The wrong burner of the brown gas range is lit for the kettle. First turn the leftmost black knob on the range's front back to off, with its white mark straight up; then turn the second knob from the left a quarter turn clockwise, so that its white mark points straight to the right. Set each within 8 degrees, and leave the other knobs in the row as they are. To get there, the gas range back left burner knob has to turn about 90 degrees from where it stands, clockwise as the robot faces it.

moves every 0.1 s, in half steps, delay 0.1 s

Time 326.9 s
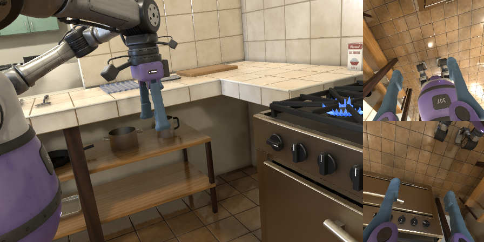C516 R479547409500600500461500592100e444480338 L472540491500600500539500408100e407498537

hold
R495506496510508497500
R487514491526520494497
R485518487541532495500
R488520486548540498496
R492520491552544503500
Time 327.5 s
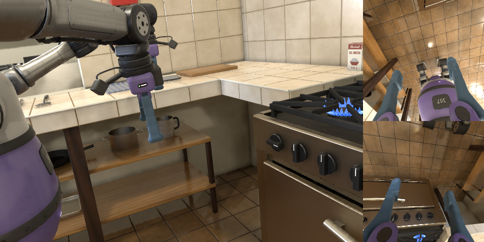C516 R477550407506596527482475595093e438494320 L472540491500600500539500408100e407498537

R498520496551544508495
R506518499549544514500
R510516503550544519494
R515516506548542525500
R522516511546540529494
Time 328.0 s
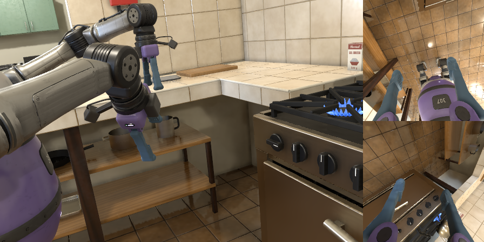C516 R478555407513574565527434570082e429531305 L472540491500600500539500408100e407498537

R527516514544540532500
R530514517544540535494e478562499
R533514519544538537500e484540501
R535516523545536540494e492520501
R538516526542534544500e505502504
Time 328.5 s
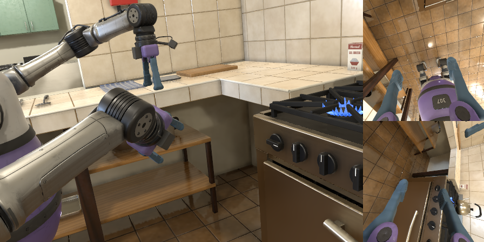C516 R487560412520547586570432521064e424546305 L472540491500600500539500408100e407498537

R542516528541532545494e517496507
R546518531539530546500e525512513
R548518533539528546500
R547518537537528547495
R548522543538528550500
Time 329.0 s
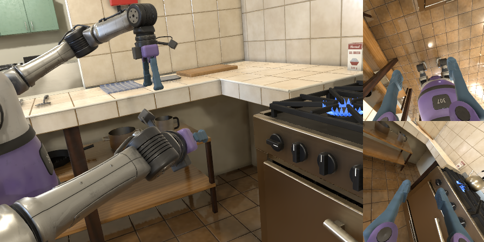C516 R499565421530525592593471478053e430553310 L472540491500600500539500408100e407498537

R550522547538526550495
R552524548538526550500
R554526552537526552500
R554528555538526553500
R556530556539528551496
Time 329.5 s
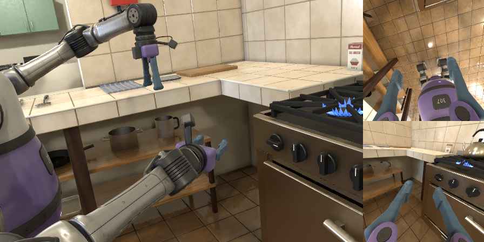C516 R514572436544510589584530455048e441566323 L472540491500600500539500408100e407498537

R557532557538528550500
R559534561538528550500
R561538562539530548500
R562540565540532547500
R564540569540532547500
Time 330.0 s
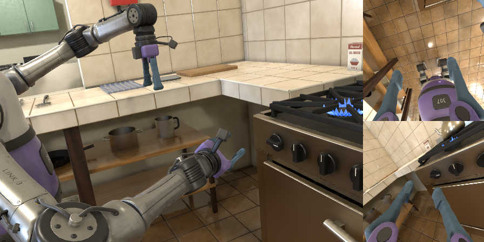C516 R530582453564503577545579459044e455568342 L472540491500600500539500408100e407498537

R566540573541534542500
R567538574543538536500
R568538572544540532500
R572534568543542526500
R566530558534538518500
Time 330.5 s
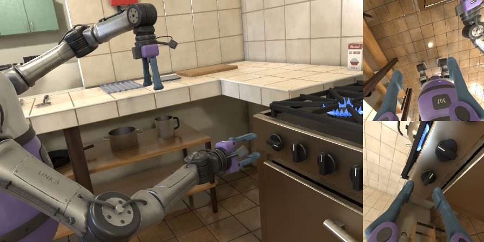C516 R549592473586501551505599489044e455583380 L472540491500600500539500408100e407498537

R556522546523526509500
R545512530512514504500
R534504518
R522502511
R509500504
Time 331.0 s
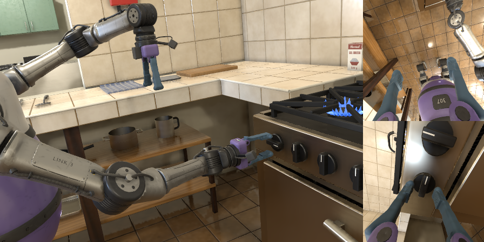C516 R560596481592500540500600500044e455578403 L472540491500600500539500408100e407498537

hold
hold
hold
hold
R510502503500502500488
R518502503500502500460
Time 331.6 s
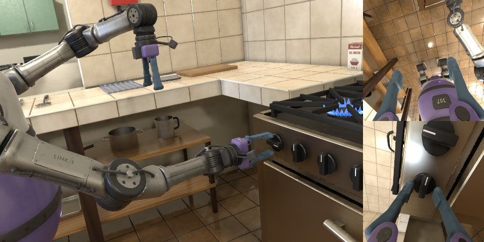C516 R561596481592500540500600500044e455577405 L472540491500600500539500408100e407498537

R512498504500500500460
R504500501500500500466
hold
R500500500496500499500
R500500500477500491500
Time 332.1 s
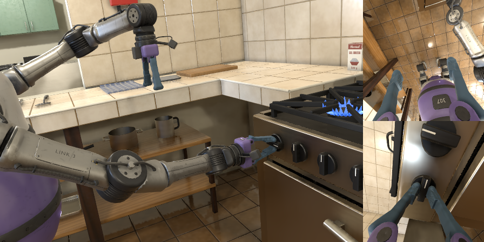C516 R563596482592500539500600500016e456575407 L472540491500600500539500408100e407498537

R500500500454500481500
R500500500432500470500
R500500500417500464500
R500500500413500463500
R500500500411500462500
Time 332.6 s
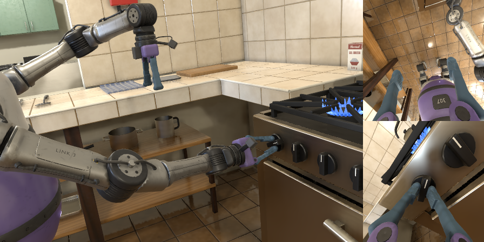C516 R563596482592500539523581446016e457574406 L472540491500600500539500408100e407498537

R500500500411500462500
R500500500413500463500
R501500498426500468500
R501500498443500476500
R501500498468500486500
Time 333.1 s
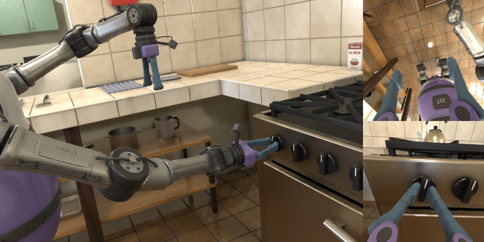C516 R563596482592500539539510409016e458573406 L472540491500600500539500408100e407498537

hold
hold
R501500498500500500516
hold
hold
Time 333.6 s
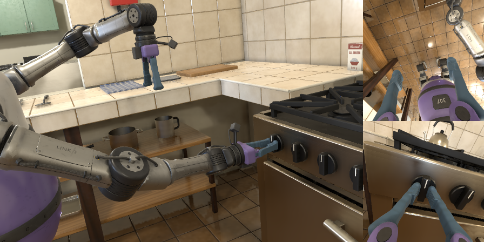C516 R563596482592500539539500408022e458573406 L472540491500600500539500408100e407498537

hold
R497500500500500500512
R483500493e502512470
R471500479
R473502453
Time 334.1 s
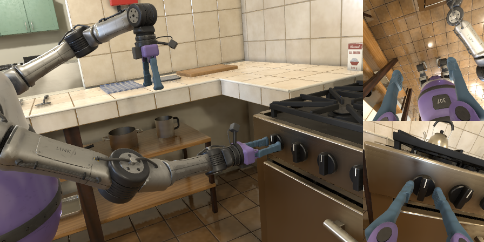C516 R560596480592500539539500408044e458576399 L472540491500600500539500408100e407498537

R485500429
R506498420
R526498425
R539500440
R546500457
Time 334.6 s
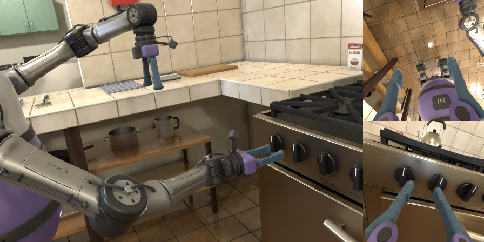C516 R561596462592500539539500408044e459578381 L472540491500600500539500408100e407498537

R547498480
R538500498
R527500507
R520500507
hold
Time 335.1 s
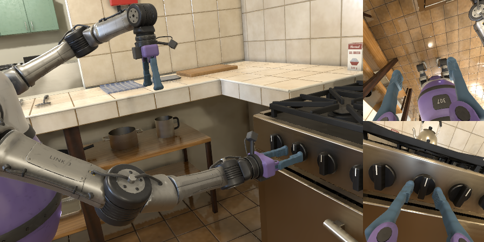C516 R571595459592500539539500408044e462573388 L472540491500600500539500408100e407498537

hold
hold
hold
R502500501500500500460
R502500501500500500460
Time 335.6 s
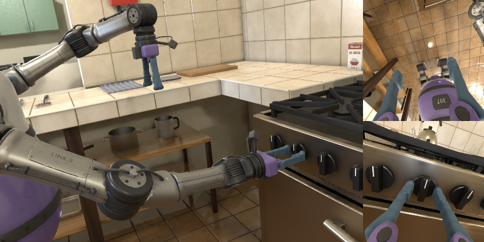C516 R572596459592500539539500408044e462573389 L472540491500600500539500408100e407498537

R500500500500500500460
hold
R500500500500500500473
hold
R500500500511500505500
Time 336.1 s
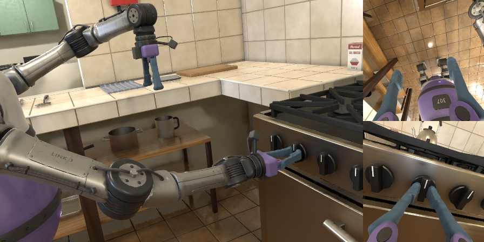C516 R572596459592500539539500408016e462573389 L472540491500600500539500408100e407498537

R500500500534500515500
R500500500558500525500
R500500500576500531500
R500500500586500535500
R500500500589500538500
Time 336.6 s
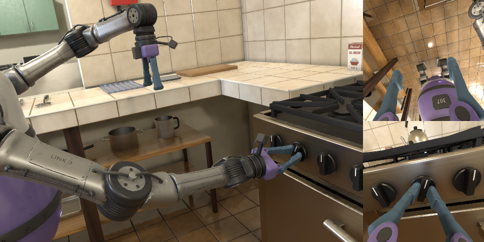C516 R572596459592500539532559426016e461575390 L472540491500600500539500408100e407498537

R499500502589500538500
R499500502589500538500
R499500502581500535500
R499498502569500528500
R499498502546500519500
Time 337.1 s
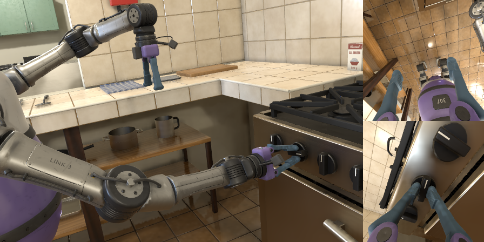C516 R572596459592500539503600491016e459577390 L472540491500600500539500408100e407498537

hold
R499498502504500501500
hold
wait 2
R499498502498500499516
hold
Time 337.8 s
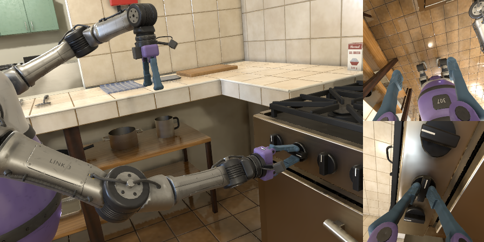C516 R572596459592500539500600500016e459577391 L472540491500600500539500408100e407498537

hold
R501500498
R492502494500500500518
R472500487
R448500477500500500519
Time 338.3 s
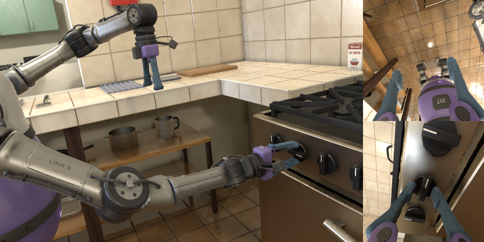C516 R571596458592500539500600500050e457580387 L472540491500600500539500408100e407498537

R423500466e463546411
R417500464500500500506e466534408
R430500471
R453500483
R480500493
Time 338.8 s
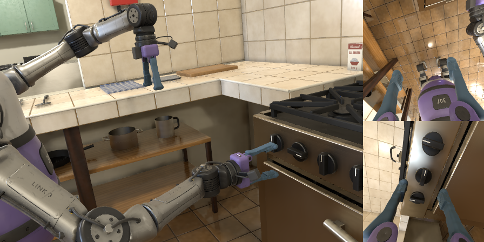C516 R552596450592501539499600500070e449589367 L472540491500600500539500408100e407498537

R497500498
hold
hold
R500500500
hold
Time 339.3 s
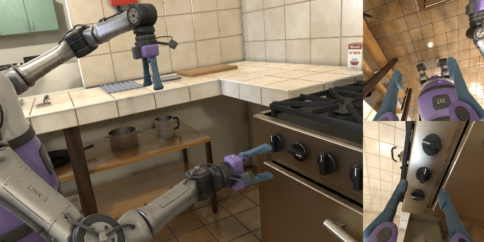C516 R551595450592500539500600500070e448589367 L472540491500600500539500408100e407498537

hold
hold
hold
hold
hold
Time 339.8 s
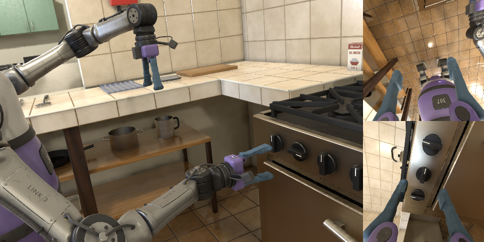C516 R550595450592500539500600500070e448589367 L472540491500600500539500408100e407498537

done
